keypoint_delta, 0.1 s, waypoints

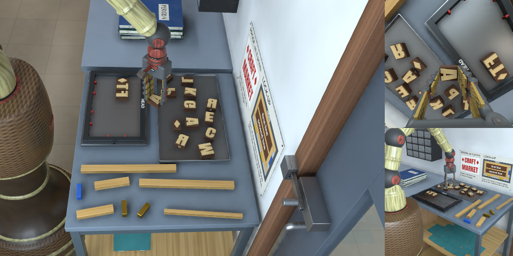R -32 1109 1062, 0 100 -1, -84 1 54, 49. Base. Camera 1197, 7 77 64, 100 -9 0

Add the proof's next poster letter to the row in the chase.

R478500502461500482537499521 B500500500
